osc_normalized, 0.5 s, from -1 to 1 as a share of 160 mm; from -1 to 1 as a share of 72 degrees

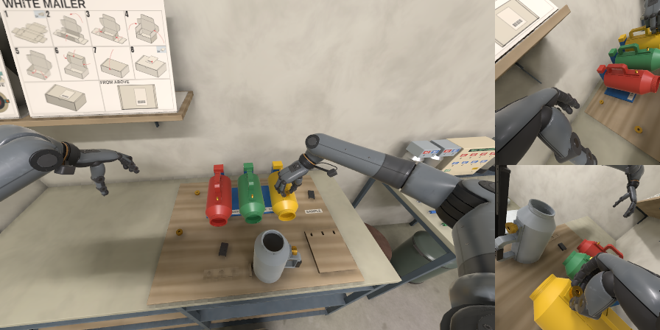R 557 -205 194, -1 0 -100, -12 99 0, 16, tips 13 30 123, 25 62 124, 6 64 125, -14 42 57. L 538 364 337, 0 0 -100, -91 42 0, 87, tips 17 5 123, 28 -98 125, 6 -99 125, -17 -99 121. Base. Head -5 41. Camera 133 -7 724, 75 -6 -66, -9 -100 0

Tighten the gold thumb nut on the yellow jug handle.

[-0.002, 0.004, 0.002, 0.004, 0.004, -0.202, 0.99, 0.012, 0.020, -0.013, 0.000, -0.012, 0.000, 0.000, -0.005, -0.006, 0.000, 0.000, 0.000, 0.000, 0.000, 0.000, 0.000, 0.000, 0.000, -0.82, 0.000, 0.000, 0.000, 0.000, 0.000, 0.000, 0.000, 0.000, 0.000, 0.000, 0.000, 0.000, 0.000, 0.000, 0.000, 0.000, 0.000]
